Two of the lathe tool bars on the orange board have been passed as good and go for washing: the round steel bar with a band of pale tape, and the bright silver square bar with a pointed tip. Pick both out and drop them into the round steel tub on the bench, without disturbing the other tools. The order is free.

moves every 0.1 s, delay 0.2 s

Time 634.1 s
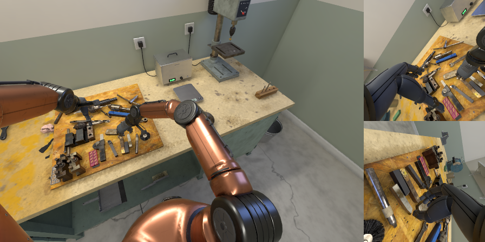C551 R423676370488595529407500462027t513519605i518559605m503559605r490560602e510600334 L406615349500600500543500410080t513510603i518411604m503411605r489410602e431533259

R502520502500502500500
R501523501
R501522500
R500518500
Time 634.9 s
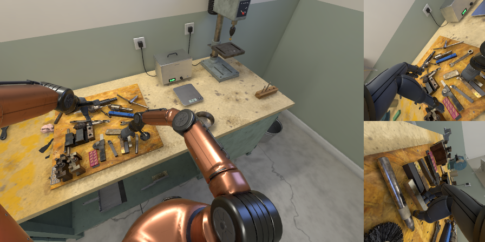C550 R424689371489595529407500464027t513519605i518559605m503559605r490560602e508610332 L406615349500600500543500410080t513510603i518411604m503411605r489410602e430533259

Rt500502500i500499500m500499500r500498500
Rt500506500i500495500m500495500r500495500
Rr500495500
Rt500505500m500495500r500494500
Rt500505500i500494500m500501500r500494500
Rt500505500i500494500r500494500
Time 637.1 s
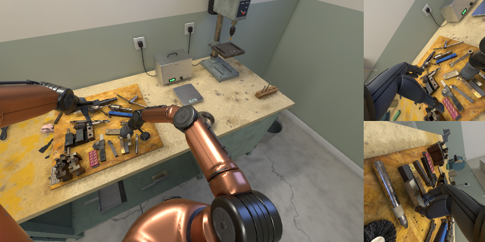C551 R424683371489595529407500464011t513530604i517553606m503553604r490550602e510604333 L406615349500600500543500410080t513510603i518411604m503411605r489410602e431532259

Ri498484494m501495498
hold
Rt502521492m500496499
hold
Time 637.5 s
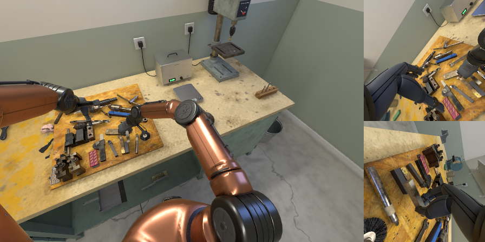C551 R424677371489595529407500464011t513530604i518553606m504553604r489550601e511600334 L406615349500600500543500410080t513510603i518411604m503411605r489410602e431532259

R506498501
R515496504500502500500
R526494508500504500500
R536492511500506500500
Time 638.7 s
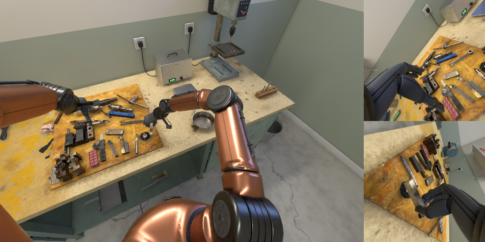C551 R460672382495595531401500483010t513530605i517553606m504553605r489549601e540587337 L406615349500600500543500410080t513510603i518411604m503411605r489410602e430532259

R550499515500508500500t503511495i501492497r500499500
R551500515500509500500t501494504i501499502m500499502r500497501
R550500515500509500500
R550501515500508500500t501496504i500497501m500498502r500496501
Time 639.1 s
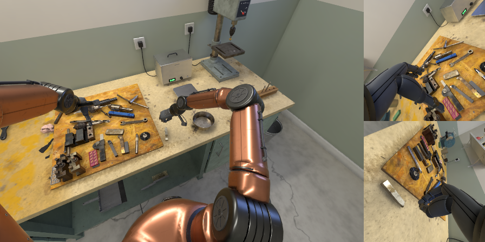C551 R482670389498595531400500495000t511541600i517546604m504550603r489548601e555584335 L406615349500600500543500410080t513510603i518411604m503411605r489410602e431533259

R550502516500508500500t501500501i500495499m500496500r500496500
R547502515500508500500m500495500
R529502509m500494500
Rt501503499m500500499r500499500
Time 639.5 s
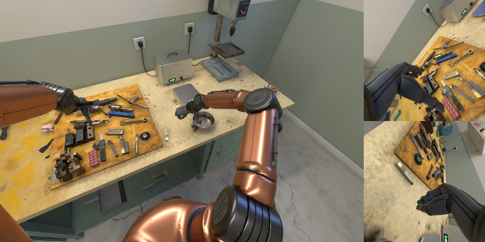C551 R504671396502595531400500508000t512535605i518545606m504548606r489544602e567586331 L406615349500600500543500410080t513510603i518411604m503411605r489410602e431533259

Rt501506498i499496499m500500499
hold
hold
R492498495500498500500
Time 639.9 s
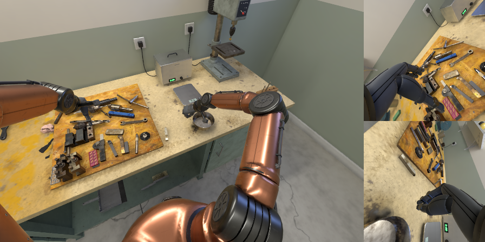C551 R511671398503595531401500512000t512536604i518544606m504545605r489542602e571587329 L406615349500600500543500410080t513510603i518411604m503411605r489410602e431533259

R481497491499495500500t501501500i500500499m500502501r500503500
R470497486498492500500t501492501i500508501m500509501r500507500
R462498482498491500500t501484500i500514500m500511500r500516501
R457502479498489500500t501484500i500515500m500511500r500513500
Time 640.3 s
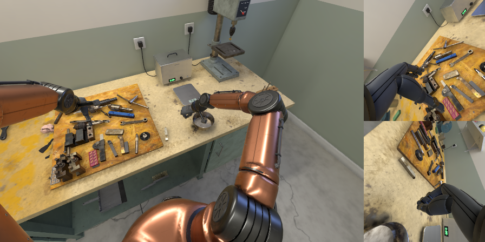C551 R509671397503595531400500510000t512537604i517544606m504545605r489542602e569586330 L406615349500600500543500410080t513510603i518411604m503411605r489410602e430533259

R455506478498488500500i500512499m500508500r500508500
R459509480498490500500i500507499r500505499
R465511484498491500500
R475510488499493500500
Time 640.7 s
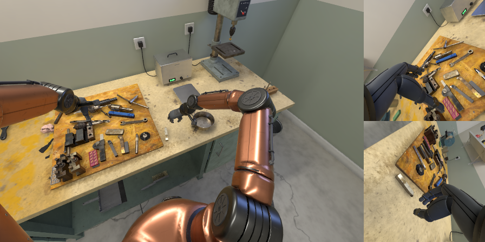C551 R492671389499596528400500495020t513523605i517555606m504556605r489556603e561587333 L406615349500600500543500410080t513510603i518411604m503411605r489410602e431533259

R484507492499496500500
R492503496
hold
hold
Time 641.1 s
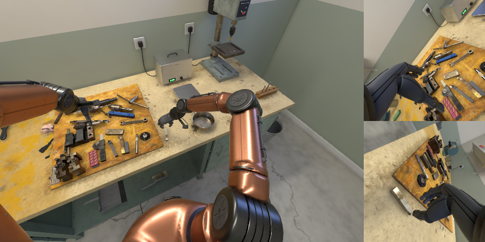C551 R478676382495597525401500483028t513519605i517560606m504559605r489560602e554590336 L406615349500600500543500410080t513510603i518411604m503411605r489410602e431532259

hold
R500507500
R500515500500501500500
R500520500500502500500
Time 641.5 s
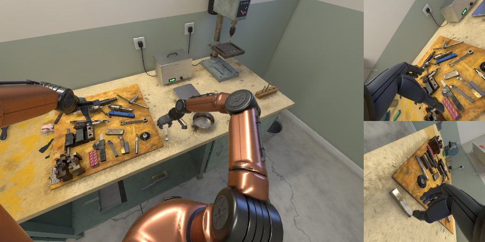C551 R477676382495597525401500483028t513519605i517560606m504559605r489560602e553591336 L406615349500600500543500410080t513510603i518411604m503411605r489410602e431533259

R500521499
R500521499501501500500
R501520499
R500517500
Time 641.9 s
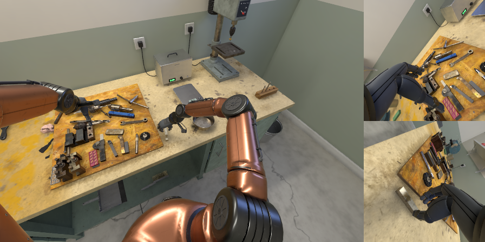C551 R477685382496597525401500485028t513519605i517560606m504559605r489560602e552596336 L406615349500600500543500410080t513510603i518411604m503411605r489410602e431532259

R500513500
R500507499
hold
hold
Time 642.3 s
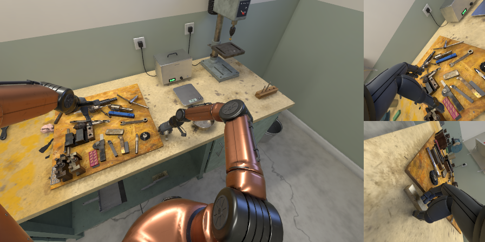C551 R477692382496597526401500485028t513519605i517559605m504559605r489560602e551602337 L406615349500600500543500410080t513510603i518411604m503411605r489410602e431533259

Ri501500500
Rt500506500i501495500m500495500r500495500
hold
Rt500506500i500494500m500495500
Rt500505500i500493500m500495500r500495500
Rt500505500i500493500m500495500r500496500
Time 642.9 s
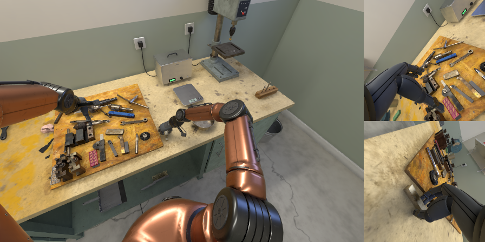C550 R477692382495597526401499485025t513521605i518559606m504557605r489558602e551602337 L406615349500600500543500410080t513510603i518411604m503411605r489410602e431533259

Rt500500499i500492500m500495500r500495500
Ri500491499m500499500r500495500
Rt500499499i500490498r500495500
Ri500490499r500495500
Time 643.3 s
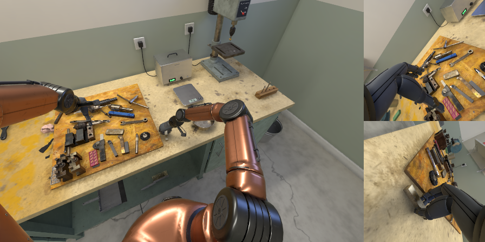C550 R477691382495597526401499485015t513526605i517554607m504552606r489552602e551602337 L406615349500600500543500410080t513510603i518411604m503411605r489410602e431533260

Rt500503499i500495498m500498499r500499500
Rt501513497i500493497m500496498r501499500
Rt502521493i500489494m500494497r501498499
Rt502523492i499487495m500494498
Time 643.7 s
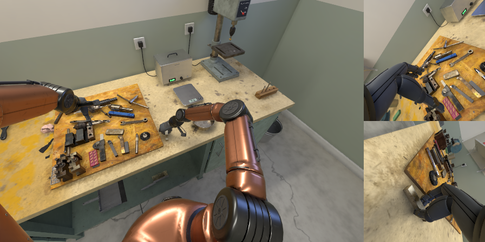C550 R477691382495596526401499485014t513523604i517549607m504551606r489547602e551602337 L406615349500600500543500410080t513510603i518411604m503411605r489410602e431533260

Rt501521492i499487495r500497499
R502501500
R501496501
R501489501t501520493
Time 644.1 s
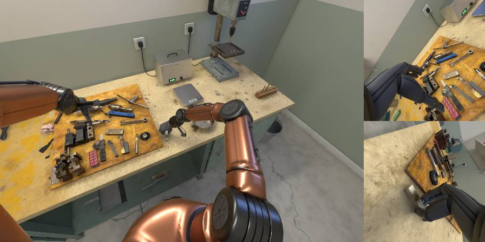C550 R477692382496597526401499485011t513525604i517549606m503549605r490548602e551602337 L406615349500600500543500410080t513510603i518411604m503411605r489410602e431533260

R500479500t500514496i500490496m500496498
R500474499
R500476499t501515495
R500481499t501518494i499489496
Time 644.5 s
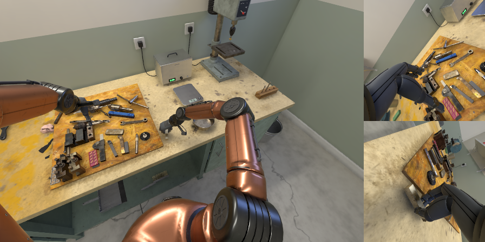C551 R478687382496597526401500485011t513525604i518549606m503549605r489547602e552598336 L406615349500600500543500410080t513510603i518411604m503411605r489410602e431532259

R500489500t501521493i498488496m500496498
Rt501521492i498487495m500495498
Rr501497499
hold
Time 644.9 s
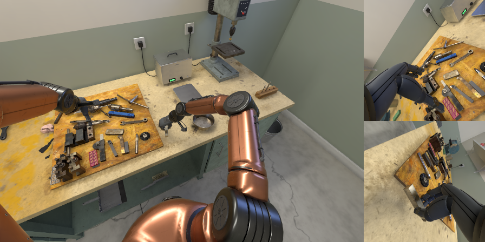C551 R478680382496597526401500485011t514525604i519549606m503548605r489547602e553592336 L406615349500600500543500410080t513510603i518411604m503411605r489410602e431532259

R501498500
R509495502500502500500
R518491506500504500500
R529487511500506500500
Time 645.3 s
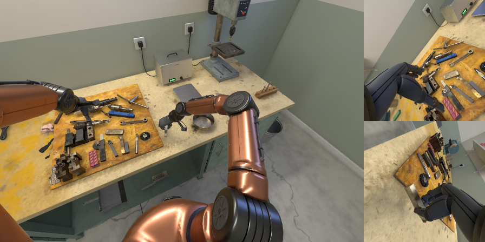C551 R478680382496597526401500485010t514526604i517549606m503549605r490547602e553592336 L406615349500600500543500410080t513510603i518411604m503411605r489410602e431532259

R538485513499507500500t499519493r500498499
R545485516500509500500
R548487517500510500500
R549490518500510500500
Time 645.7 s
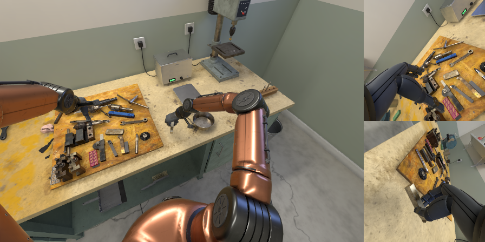C551 R489675386498597526400500493010t514526604i517549606m503549605r490547602e560588334 L406615349500600500543500410080t513510603i518411604m503411605r489410602e431533259

R550493519500510500500
R550498518500511500500
R549502518500511500500
R544505516500509500500
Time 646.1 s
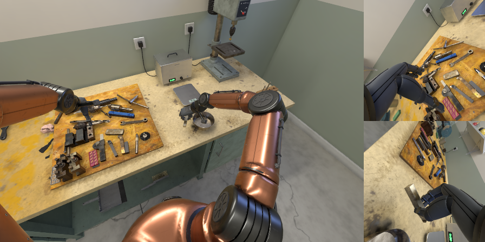C551 R510671394502597526400500508010t514526604i517549606m503549605r490547602e571586329 L406615349500600500543500410080t513510603i518411604m503411605r489410602e431533259

R538506513500507500500
R528505510500506499500
R518503507500504499500
R508502503500502500500
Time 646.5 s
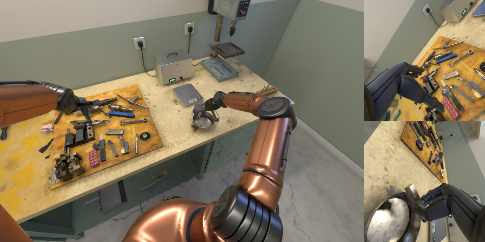C551 R530673401505597525402500522010t514526604i517549606m503549605r490547602e578590326 L406615349500600500543500410080t513510603i518411604m503411605r489410602e430532259

hold
R500499499t498519493m501494497
hold
hold
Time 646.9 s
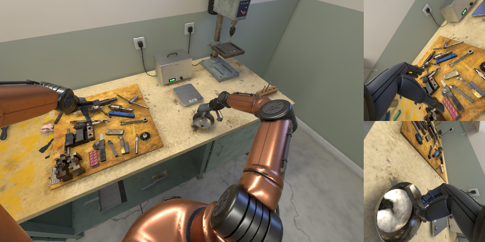C551 R535674403506597525403500526010t514526604i517549606m503549605r490547602e579592325 L406615349500600500543500410080t513510603i518411604m503411605r489410602e431532259

hold
hold
R499498499
hold
hold
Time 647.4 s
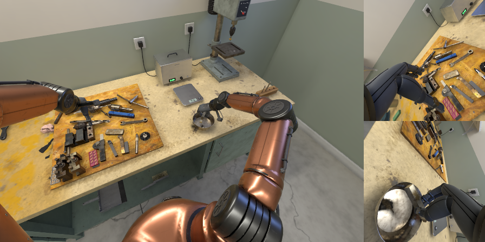C551 R535674403506597525403500526010t513526604i517549606m503548605r490547602e579592325 L406615349500600500543500410080t513510603i518411604m503411605r489410602e431532259

R500499500
hold
R501503501
R502511503
R503517504
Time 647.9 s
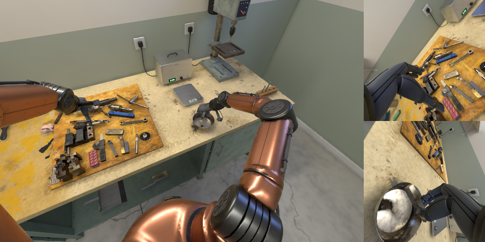C551 R535674403506597525403500526010t513526604i517549606m503548605r490547602e579592325 L406615349500600500543500410080t513510603i518411604m503411605r489410602e431533259

R502520503
R501521502
R501521500
R500519499
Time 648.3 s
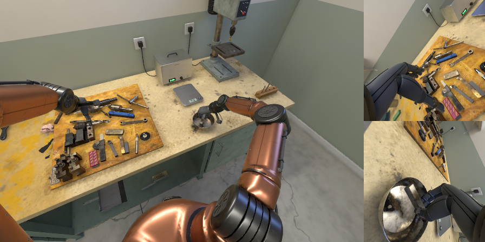C551 R535682405506597525403500525010t513526604i517549606m503548605r490547602e578598326 L406615349500600500543500410080t513510603i518411604m503411605r489410602e430532259

R500516499
R500510500
hold
hold
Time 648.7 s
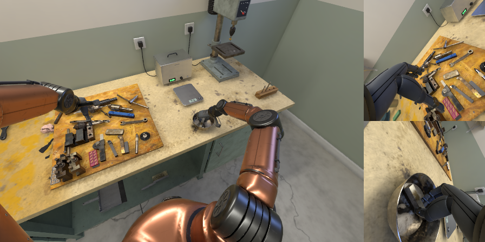C551 R536690405506597524403500526010t513526604i517549606m503548605r490547602e576605327 L406615349500600500543500410080t513510603i518411604m503411605r489410602e430532259

hold
R500500499t499510497i500493498m500497499r500499500
Rt500501500i500499500m500499500r500499500
Rt500498500i500502500m500502500r500502500
Rt500496500i500504500m500504500r500504500
Rt500492500i500511499m500508500r500510500
Rt500492500i500513499m500510500r500508500
R500500500t500497500i501512498m500507500r500509500
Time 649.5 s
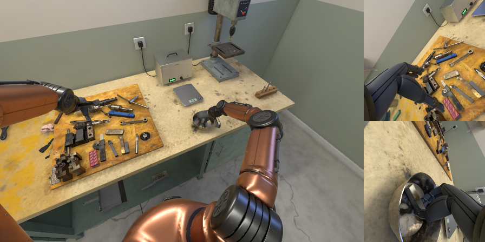C551 R536690405506597525403500526015t513523604i517551606m503550605r490548602e576606327 L406615349500600500543500410080t513510603i518411604m503411605r489410602e431533259

Ri501504499
Rt500502500i501498500
hold
R500494500
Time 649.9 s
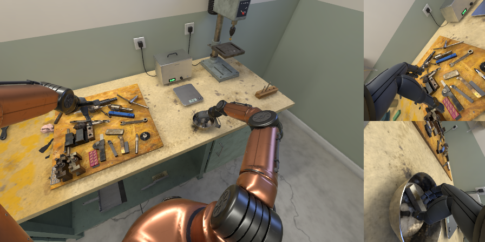C551 R536691405506597525403500526031t513517604i517563604m503559605r490559602e576606327 L406615349500600500543500410080t513510603i518411604m503411605r489410602e431532259

R500485500
R501474500
R500464500
R493459497500499500500
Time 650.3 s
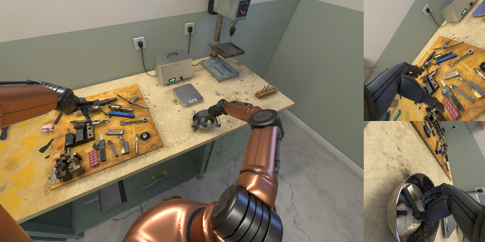C551 R536688405506597525403500526028t513519604i518560605m503559605r490560602e576604327 L406615349500600500543500410080t513510603i518411604m503411605r489410602e431532259

R481461492499498500500
R468471487498496500500
R458484483498495500500
R453493480497494500500
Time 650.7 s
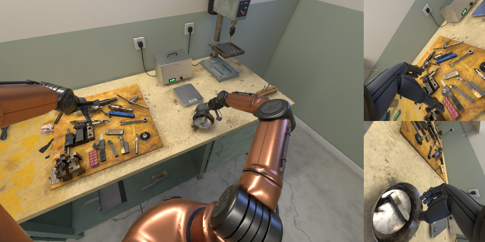C551 R532672403506597525403500524028t513519604i518560605m503559605r490560602e578590326 L406615349500600500543500410080t513510603i518411604m503411605r489410602e430533259

R452496480497493500500
R452497480497493500500
R452498480497493501500
R451499480497492501500t499499500i500501500m500501500r500501500
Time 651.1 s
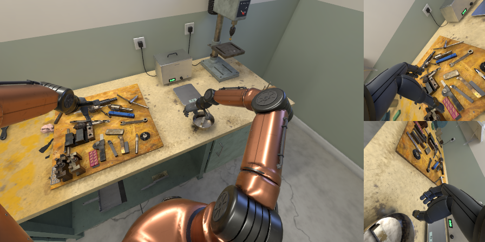C551 R513667395504598521401501516028t513519604i518560605m503559605r490560602e570582329 L406615349500600500543500410080t513510603i518411604m503411605r489410602e431533259

R451500480497492500500
R452502480497493500500
R452503480497494500500
R452504480497494500500
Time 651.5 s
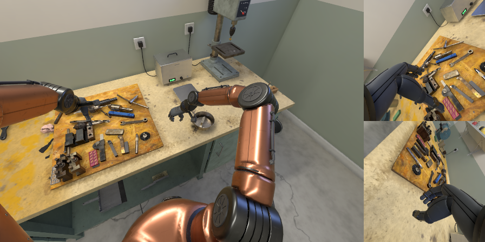C551 R491667387502598517400501504029t513518604i518561605m503560605r489561602e559581333 L406615349500600500543500410080t513510603i518411604m503411605r489410602e430532259

R452504480498494500500
R452505480498494500500
R452505480498495500500
R452506480498495501500
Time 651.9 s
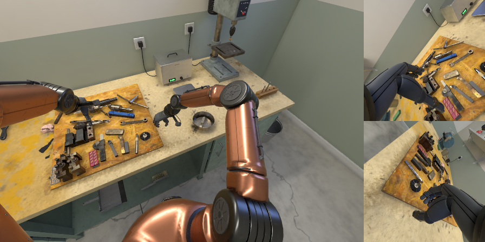C551 R470669378500599513400501495030t512518604i518561605m503560605r489561602e546582336 L406615349500600500543500410080t513510603i518411604m503411605r489410602e431532259

R453506481498495501500
R456506482498496500500
R462506484499496500500
R471505488
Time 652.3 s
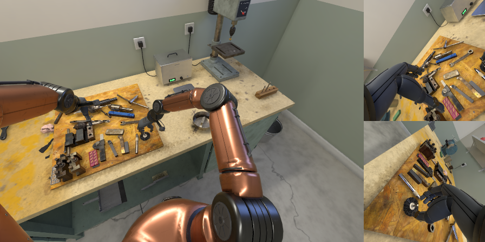C551 R450672369499599510401500487030t512518604i518561605m503560605r489561602e530585337 L406615349500600500543500410080t513510603i518411604m503411605r489410602e431532259

R480503491500498500500
R489501495
R496500498
hold
